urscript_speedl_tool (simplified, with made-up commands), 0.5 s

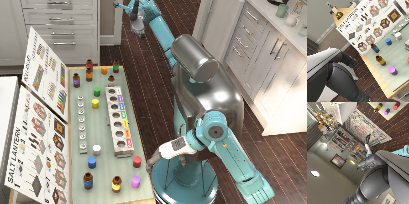R 8 456 915, 6 -72 -69, 17 69 -71, 96, tips 15 -12 123, 21 106 124, 4 106 125. L 144 749 510, 0 100 0, 97 0 22, 96, tips 15 12 123, 21 -106 124, 4 -106 125. Base. Camera 996, 9 68 73, 99 -13 0

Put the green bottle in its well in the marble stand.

right: speedl(in_tool([0.305, -0.133, -0.226, 1.15, 2.04, 1.29]), a=5)
right: rq_move(0)
right: set_thumb([0.000, 0.000, 0.000])
right: set_index([0.000, 0.000, 0.000])
right: set_middle([0.000, 0.000, 0.000])
left: speedl(in_tool([0.000, 0.000, 0.000, 0.00, 0.00, 0.00]), a=5)
left: rq_move(0)
left: set_thumb([0.000, 0.000, 0.000])
left: set_index([0.000, 0.000, 0.000])
left: set_middle([0.000, 0.000, 0.000])
set_base([0.000, 0.000, 0.000])
